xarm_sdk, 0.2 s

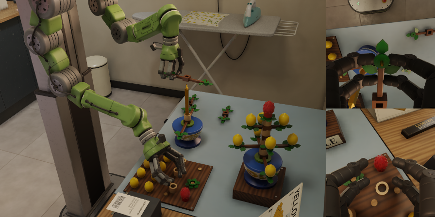R 533 -306 79, 73 -34 -59, -43 -90 0, 37, tips 18 -27 146, 18 27 146, -18 27 147, -18 -27 147. L 379 69 249, 0 0 -100, 13 99 0, 15, tips 18 16 129, 18 -14 129, -18 -11 129, -18 11 129. Base. Camera 887 -1132 899, -36 77 -52, 92 39 -5
right.set_servo_cartesian([533.0, -306.2, 79.2, -179.6, -53.7, -25.6])
right.set_gripper_position(251)
right.move_thumb(18.4, -26.6, 146.1)
right.move_index(18.4, 26.5, 146.2)
right.move_middle(-18.4, 27.1, 146.8)
right.move_ring(-18.4, -27.3, 146.7)
left.set_servo_cartesian([379.5, 69.3, 248.6, -179.8, 0.1, 172.5])
left.set_gripper_position(98)
left.move_thumb(18.4, 16.3, 129.3)
left.move_index(18.4, -14.3, 129.0)
left.move_middle(-18.4, -10.6, 128.6)
left.move_ring(-18.4, 11.0, 129.0)
base.move(0.0, 0.0, 0.0)

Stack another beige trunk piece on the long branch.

right.set_servo_cartesian([532.4, -305.8, 78.5, -179.7, -53.6, -25.5])
right.move_thumb(18.4, -26.0, 146.2)
right.move_index(18.4, 26.9, 146.3)
right.move_middle(-18.4, 27.3, 146.1)
right.move_ring(-18.4, -26.6, 146.0)
left.set_servo_cartesian([365.0, 46.2, 268.3, -179.8, 0.1, 180.5])
left.set_gripper_position(3)
left.move_thumb(18.4, 5.3, 123.3)
left.move_index(18.4, 4.2, 118.3)
left.move_middle(-18.4, 5.1, 118.7)
left.move_ring(-18.4, -5.3, 118.8)
base.move(0.1, 0.0, 0.0)
